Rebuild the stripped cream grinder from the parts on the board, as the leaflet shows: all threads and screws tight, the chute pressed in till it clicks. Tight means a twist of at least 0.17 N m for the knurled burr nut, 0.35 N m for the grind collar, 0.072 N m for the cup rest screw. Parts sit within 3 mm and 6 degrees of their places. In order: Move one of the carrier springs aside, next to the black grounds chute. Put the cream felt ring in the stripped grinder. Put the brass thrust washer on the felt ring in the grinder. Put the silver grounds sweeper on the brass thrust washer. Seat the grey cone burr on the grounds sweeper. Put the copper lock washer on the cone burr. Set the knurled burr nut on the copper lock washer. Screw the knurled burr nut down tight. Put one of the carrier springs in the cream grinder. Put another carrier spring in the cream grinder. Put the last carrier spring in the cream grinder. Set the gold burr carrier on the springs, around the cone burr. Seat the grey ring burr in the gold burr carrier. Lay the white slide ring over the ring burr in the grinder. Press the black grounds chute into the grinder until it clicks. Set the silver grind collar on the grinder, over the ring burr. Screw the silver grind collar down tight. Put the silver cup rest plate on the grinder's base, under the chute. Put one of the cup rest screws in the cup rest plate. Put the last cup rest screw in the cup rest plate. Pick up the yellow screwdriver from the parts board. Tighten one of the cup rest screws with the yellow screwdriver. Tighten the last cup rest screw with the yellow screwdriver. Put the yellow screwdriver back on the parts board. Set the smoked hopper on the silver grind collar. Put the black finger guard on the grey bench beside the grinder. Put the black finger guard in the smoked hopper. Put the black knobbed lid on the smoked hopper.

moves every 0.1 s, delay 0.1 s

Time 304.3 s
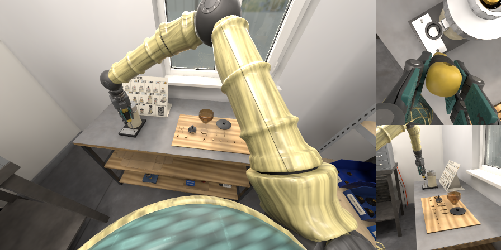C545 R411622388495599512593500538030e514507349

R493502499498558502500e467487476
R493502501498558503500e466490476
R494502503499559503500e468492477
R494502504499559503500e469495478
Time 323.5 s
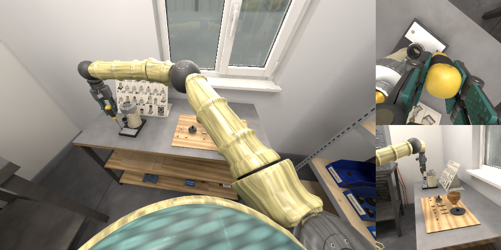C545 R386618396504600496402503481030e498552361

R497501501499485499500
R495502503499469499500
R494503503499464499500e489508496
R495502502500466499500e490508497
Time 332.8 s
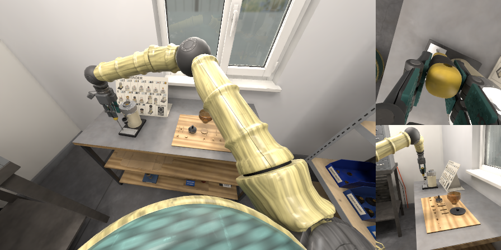C545 R390621395494600505514496599030e505535359

R497502494501548501500e486482486
R497502495500549501500e483484485
R496502496500550502500e481486484
R495502497500552502500e479488483
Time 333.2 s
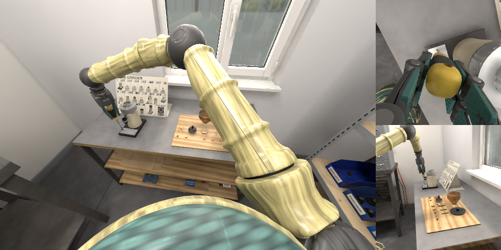C545 R389622393497599510577495563030e500526353

R494502497500553502500e476490482
R493502498500554502500e475493482
R493502499501555502500e475496482
R494502501501556502500e476499483
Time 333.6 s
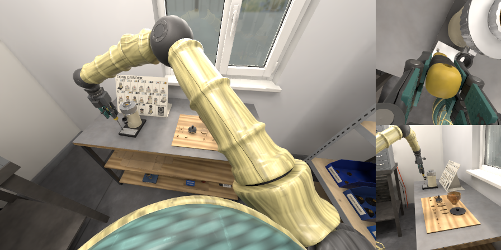C545 R386622392504599512599497488030e490521346

R495502503501557503500e478501485
R495502504501557503500e479503486
R496502504501554502500e482504488
R497502504502549502500e487505493
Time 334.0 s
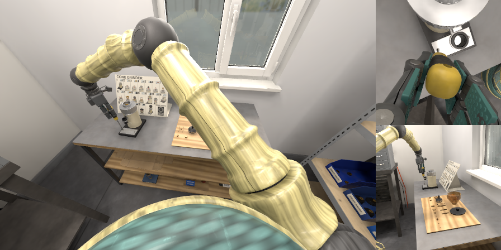C545 R384622394510599506548501412030e479522338

R499499503502535501500e494504498
R500495502501516501500
R501494499500488500500
R502495496500461498500
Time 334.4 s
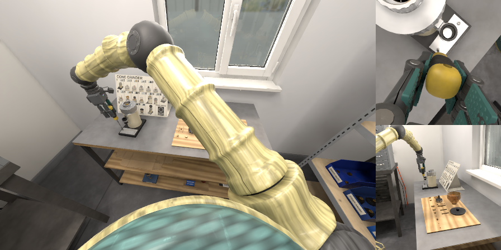C545 R384621395510599505520502402030e478523337

R503498494499445497500e516496510
R504499495498441497500e521498514
R505500497498442498500e523500516
R505499497498443498500e524502517
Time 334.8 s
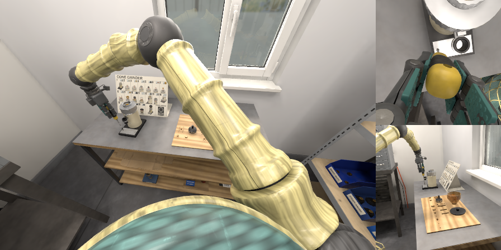C545 R385620392507599511590499457030e486521342

R505499498498445498500e527508521
R506500500499446498500e527512523
R506501502499447498500e525514521
R505499502499448498500e521514518
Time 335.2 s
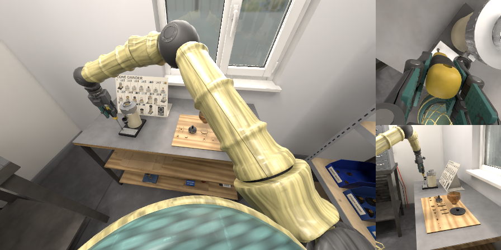C545 R388620392500599511593496537030e497525351

R504499502499449498500e518514516
R504500503499449498500e516516515
R503500505499450498500e514519514
R502500505499451498500e510519512
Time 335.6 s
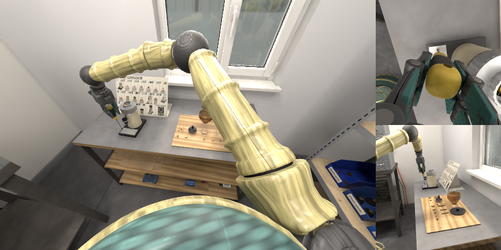C545 R389620394496600508550495587030e503530357

R501500505499451498500e507519510
R500500504499450498500e503519508
R499500505499450498500e500519506
R499499505499451498500e498519505
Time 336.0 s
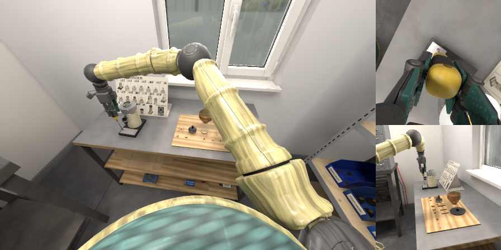C545 R390620396495600502478497597030e506539361

R498500504499451498500e495518503
R496500503499451498500e491515500
R495500503499451498500e489516499
R495500502500451499500e489513499
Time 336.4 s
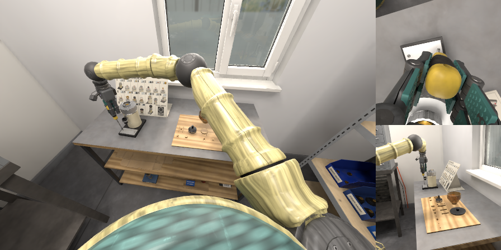C545 R388620398499600496413501549030e503548362

R495501501499450499500e487511497
R495500500499451498500e485511496
R494500499499451498500e486509495
R496500499500464499500e490504497
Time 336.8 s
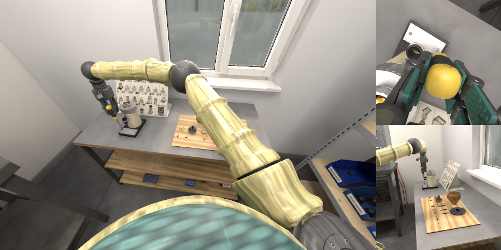C545 R386620398504600495401503486030e498552361

R498499500500483500500e496501498
hold
hold
R500500499
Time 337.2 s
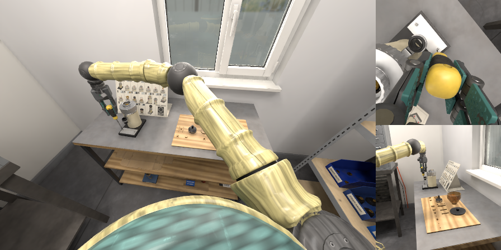C545 R385620398505600496407503463030e496553360

R500504499501500500500
R501507499501503500500
R502505500501521501500
R504502501501541502500
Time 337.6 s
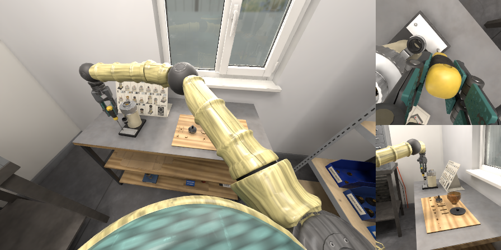C545 R386621398504600496405503469030e496553361

R505502500501549502500
R505502499501550502500
R505502498501549501500e511488502
R504502497501549501500e510488501
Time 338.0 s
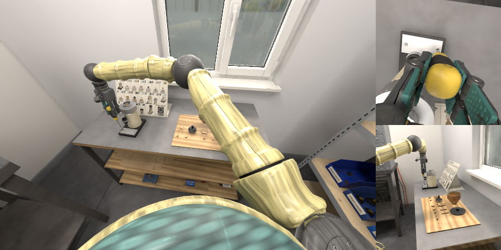C545 R388621398498600497408500539030e501547362

R504502497500549501500e508486499
R503502496500550502500e505484498
R502502495501550501500e502482495
R501502495500549501500e498481493
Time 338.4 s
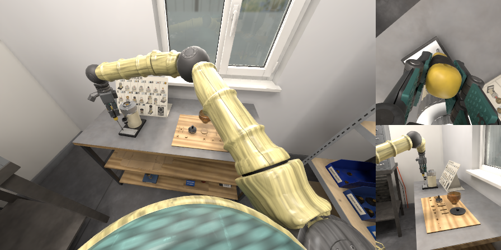C545 R389622396494600501459496591030e505541362

R500502495500549501500e495481491
R499502494500549501500e492481489
R498502494500549501500e488482488
R497502495500549501500e486484487
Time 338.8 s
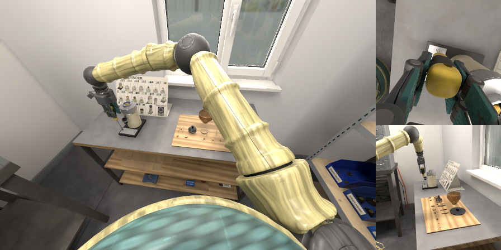C545 R389622394495600508540495591030e503530357

R497502496499550501500e483486486
R496502496500551501500e480488484
R495502496500552502500e479489483
R494502497500553502500e477491482
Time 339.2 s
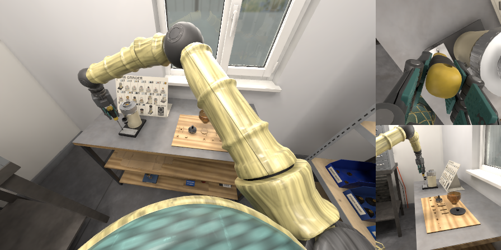C545 R388622393499599512588495546030e498525352

R494502498500553502500e476493482
R494502499500555502500e476496483
R494502501500556503500e477499485
R494502502500557503500e477501484
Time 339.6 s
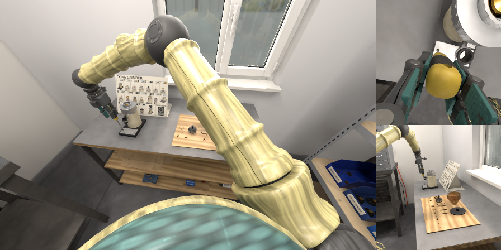C545 R386622393506599511591499457030e485521342

R495502503501558502500e478503485
R496502504501553502500e482504488
R498502504501549502500e488506494
R499499503501535501500e494505498
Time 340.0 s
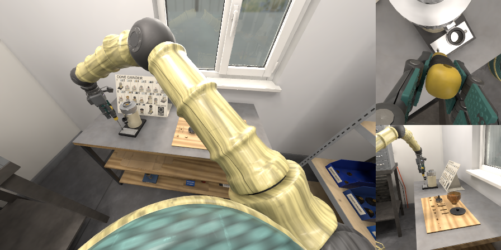C545 R384622394510599505531502405030e478523337

R500495501501515500500
R500494498500489499500
R501495496500461498500e511496506
R503498495499445498500e518496512
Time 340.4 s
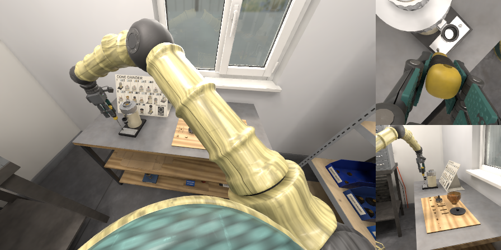C545 R384620394510599507544502410030e479522338

R505499496498442498500e521497514
R505499496498442498500e521499515
R505499497498443498500e523502517
R505499498499444498500e527509522
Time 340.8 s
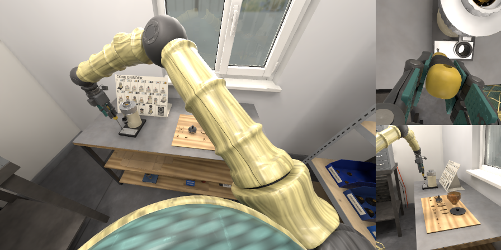C545 R386620392506599511594498466030e486521343

R506500500499446498500e527513523
R506501502499447498500e523513520
R505499502498448498500e520513517
R504500501499449498500e518515516
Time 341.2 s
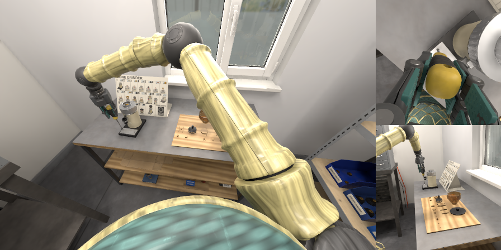C545 R388620392499599510589496546030e497525351

R504500504499450498500e516517515
R504500505499450498500e513518514
R502500505499451498500e510519512
R501500505499451498500e507519510
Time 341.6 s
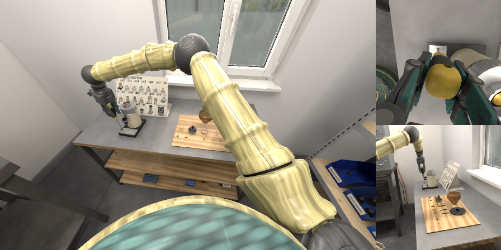C545 R390620394495600505524496597030e505534359

R500500504499451498500e504519508
R499499504499451499500e501518507
R498500505499450498500e498518504
R497500505500451498500e494518503
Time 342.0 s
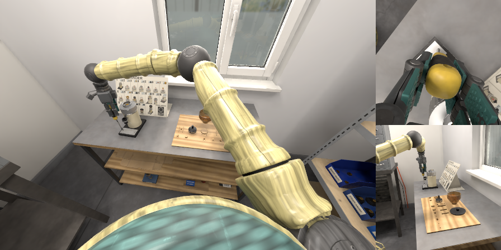C545 R389620397496600500452498588030e505543362

R496500503500451498500e492516501
R496500502499451498500e490514499
R495500502499451498500e487514498
R494500501499450499500e487513498
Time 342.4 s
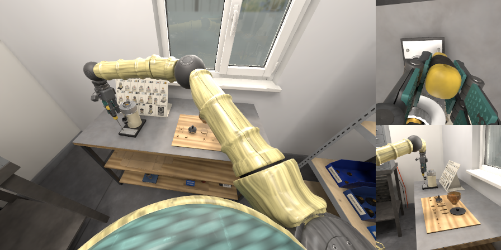C545 R388620398499600496409501541030e503548362

R495500500499451499500e488510497
R495500499499451498500e487508495
R496500499500464498500e490506496
R498500500500483499500e495502498
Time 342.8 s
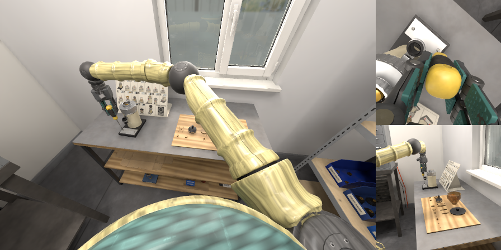C545 R385620398505600496406503467030e496553361

hold
hold
hold
R499503499
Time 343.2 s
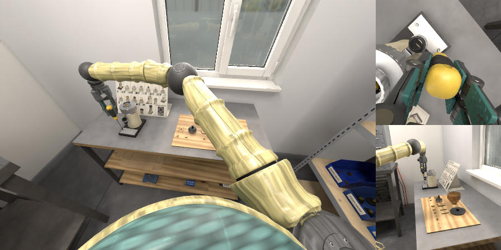C545 R385620398505600496407504463030e496553360

R500506499501503501500
R502505500501521501500e506494501
R505502501501541502500
R505502500501549502500
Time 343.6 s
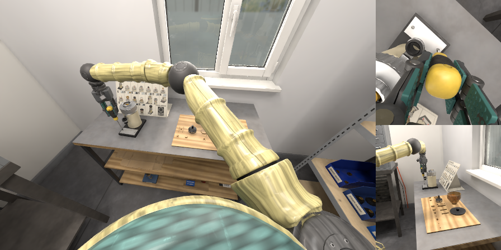C545 R386622398503600496401503484030e497552361

R505502499501550502500e512488503
R504502498501549501500e510490502
R504502497501549501500e509487500
R504502497500549502500e508484499
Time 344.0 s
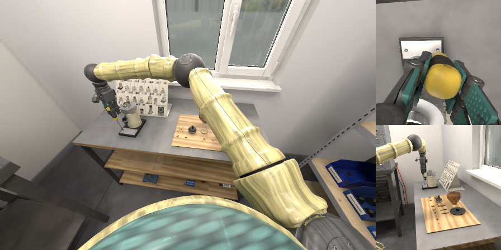C545 R388622397497600499422499563030e503545362

R503502496500550502500e505482497
R502502495500549501500e501482495
R501502495501549501500e498483494
R500502494500549501500e495483492
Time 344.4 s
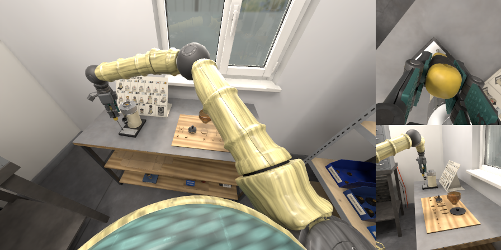C545 R389622396494600503477496597030e505539361

R500502495500549501500e491482490
R498502495500549501500e488483488
R497502495500549501500e485484486
R497502495500550501500e483485485
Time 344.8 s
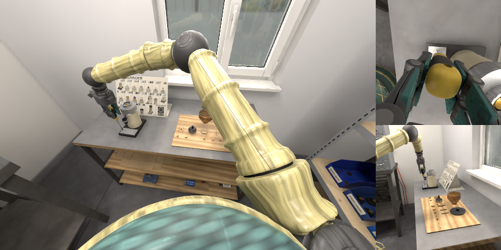C545 R389622394495600509549495587030e503530357

R496502496500551501500e481486484
R495502496499552502500e478488483
R494502497499553502500e477491482
R494502498500554502500e476494482
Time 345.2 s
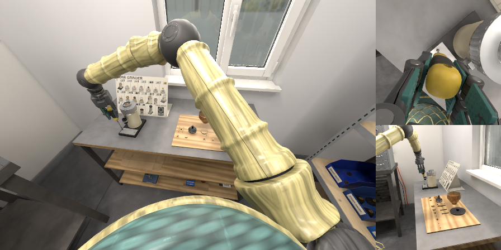C545 R388622392501599512596496528030e495523350

R494502500500555502500e476497483
R494502501500556502500e477499484
R494502502501558502500e477501484
R495502503501557502500e479503486
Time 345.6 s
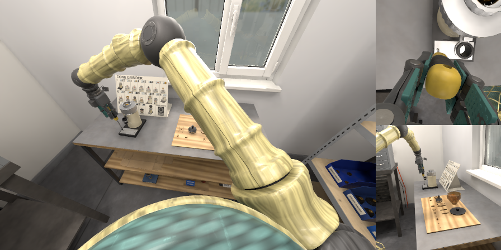C545 R385622393508599509579499439030e483521340

R497502504501554502500e482503488
R498502504501549502500e488505493
R499499503501535501500e493505497
R499495501501516500500
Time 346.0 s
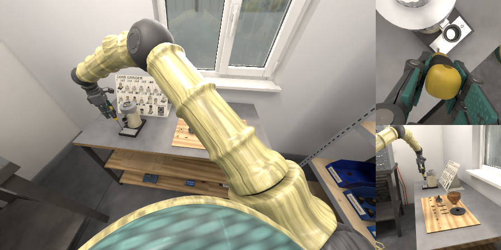C545 R384622395509599505525502403030e478522337

R501494498500488499500
R502495496500461498500e511496507
R503498495499446498500e517498513
R504500496498441498500e520498515
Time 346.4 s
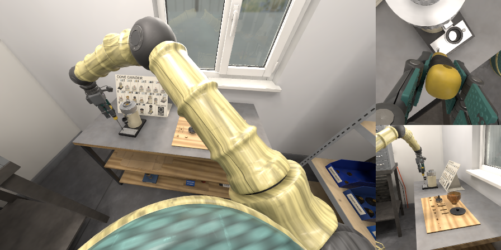C545 R384620394509599508553502415030e479522338

R504500496498441498500e522500516
R505499497499443498500e522501516
R506499499499445498500e526509521
R506499500498446498500e526513523
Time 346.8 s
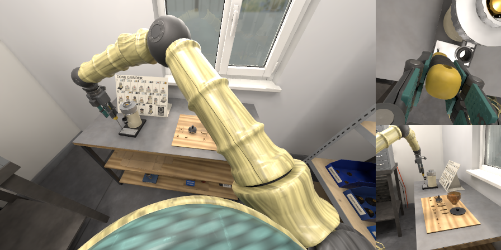C545 R386620392504599511599498487030e489521344

R506500501498447498500e523513520
R505499502499448498500e520513517
R504500502500449498500e518515516
R504500504500450498500e516516515
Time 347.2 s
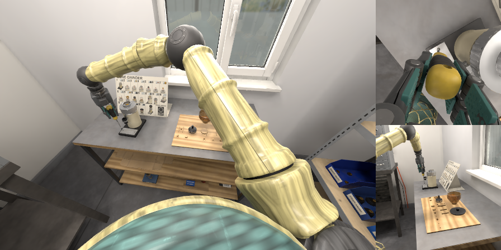C545 R389620393498600510578495562030e499527353

R503500505499450498500e513517513
R502500505499450498500e510519512
R501500504499451498500e507519510
R500500504499451498500e504520509
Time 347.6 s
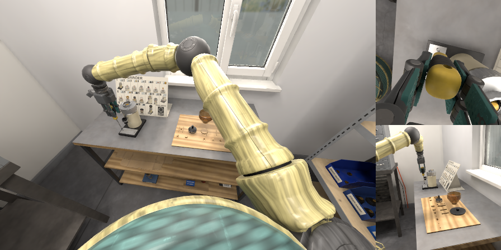C545 R390620395495600505515496599030e505534359

R499499505499451498500e501519507
R498500505499451498500e498517504
R497500504499451498500e495517502
R496500503499450498500e493517501
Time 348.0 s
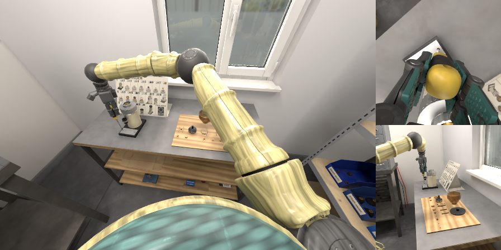C545 R389620397497600499437499577030e505544362

R496500503499451499500e491514500
R495500502500451499500e489513499
R495500501500451498500e488512497
R495500500499450498500e487510496
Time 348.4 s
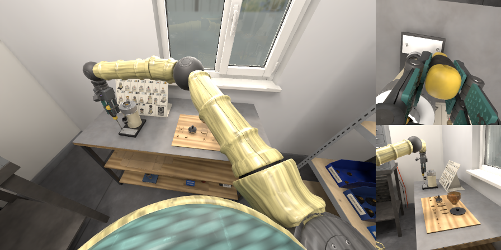C545 R387620398501600496401502514030e500550362

R495500499499450498500e487509496
R496501499500464499500e491505497
R498500500500484500500e496502499
R500498500500496500500
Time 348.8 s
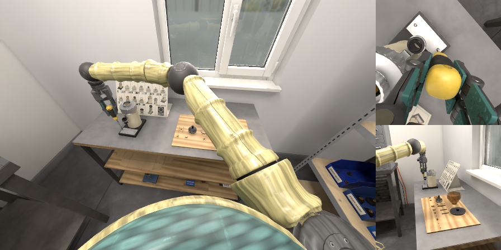C545 R385621398505600496407503464030e497553361

hold
hold
R500502498501500500500
R501505497503500501500
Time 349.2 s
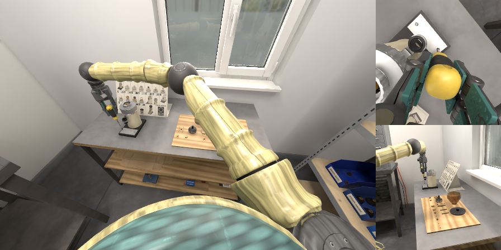C545 R385621398505600497407503463030e496553361

R502507497503500502500
R502507499
R501508501500514501500
R502508501500535501500
